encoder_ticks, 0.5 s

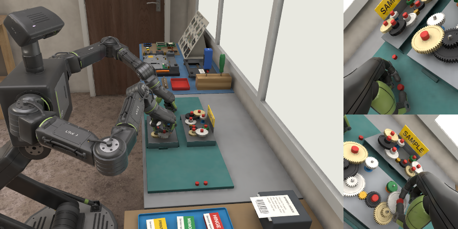R joints 82 35 -75 114 54 -87 66, 488 -75 59, -1 0 -100, 99 17 -1, 2, tips 18 34 106, 19 57 108, 7 45 62, -10 43 56, -22 42 51. L joints 98 52 -104 111 64 -54 50, 513 171 9, -1 0 -100, -94 34 1, 11, tips 18 -28 106, 18 -66 108, 7 -44 74, -10 -40 66, -22 -39 60. Torso joints 291. Base. Camera 401 -1081 715, 10 87 -49, 99 -10 2
2977,2444,1194,3348,2661,1056,2795,2,18,34,106,19,57,108,7,45,62,-10,43,56,-22,42,51,3158,2637,864,3307,2780,1438,2611,11,18,-28,106,18,-66,108,7,-44,74,-10,-40,66,-22,-39,60,291,0,0,2048

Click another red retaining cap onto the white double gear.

2976,2444,1194,3348,2661,1056,2795,0,18,38,104,20,50,104,7,45,62,-10,43,55,-21,41,51,3158,2637,864,3307,2780,1438,2612,2,18,-33,106,18,-56,108,7,-44,74,-10,-40,65,-21,-39,60,291,0,0,2048
